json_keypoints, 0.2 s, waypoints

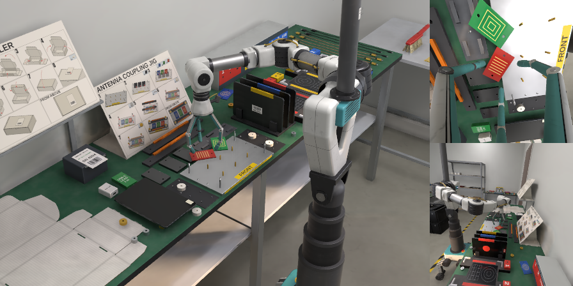R 543 -54 53, -4 3 -100, -73 68 6, 86, tips 0 -49 200, 43 24 200, -43 24 200. Base. Camera -591 1569 1368, 46 -70 -55, -83 -55 0
{"arm": {"points": [548.3, -57.8, 172.5, 581.7, -89.4, 49.8, 504.2, -17.9, 55.7], "thumb": [0.0, -49.5, 200.0], "index": [42.7, 24.3, 199.6], "middle": [-42.7, 24.3, 199.6]}, "base": [0.0, 0.0, 0.000]}

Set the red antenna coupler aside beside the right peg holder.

{"arm": {"points": [546.5, -55.9, 145.4, 580.6, -87.3, 22.6, 503.2, -14.8, 28.5], "thumb": [0.0, -49.7, 200.0], "index": [43.0, 24.4, 199.7], "middle": [-43.0, 24.4, 199.7]}}
